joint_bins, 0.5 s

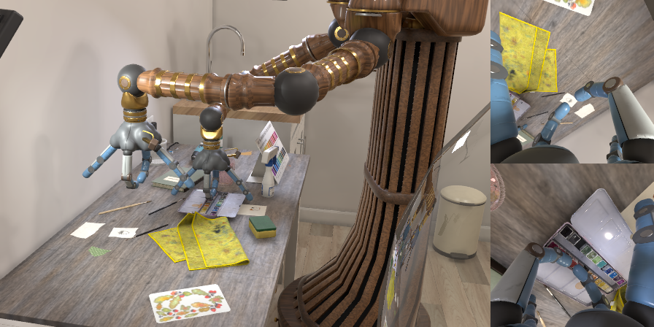R joints 21 60 -99 98 61 -82 0, 559 84 15, -1 8 -100, 16 98 8, 9, tips 0 -14 163, 138 0 164, 0 15 163, -137 0 164. L joints 63 82 -89 85 82 -89 -77, 724 499 219, 0 0 -100, 17 99 0, 20, tips 0 20 163, 146 0 157, 0 -20 163, -146 0 157. Torso joints 345. Base. Camera 417 1830 749, 1 -95 -33, -100 -2 3

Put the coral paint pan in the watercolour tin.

120 130 127 125 125 121 135 8 128 128 128 128 128 128 128 128 128 128 128 128 128 128 128 128 128 128 128 27 128 128 128 128 128 128 128 128 128 128 128 128 128 128 128 128
